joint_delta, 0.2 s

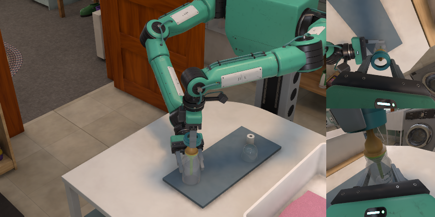R joints 89 7 -123 71 -29 -17 -44, 775 135 74, 64 69 -34, 74 -68 0, 61. L joints 102 15 -109 54 109 -84 164, 772 134 196, 1 -1 -100, 79 62 0, 57. Torso joints 538. Base. Camera 1698 809 1065, -63 -54 -55, -64 77 -2

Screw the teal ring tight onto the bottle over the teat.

R499500500499500501501484 L485499500499492512501488 B500500500
